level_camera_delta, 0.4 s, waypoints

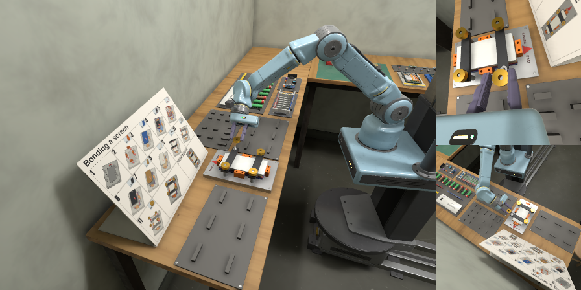R 41 535 768, -28 58 -77, -94 0 34, 29. Base. Camera 619, -2 60 80, 100 3 0

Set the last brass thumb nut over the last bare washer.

R497501492498500501490 B500500500
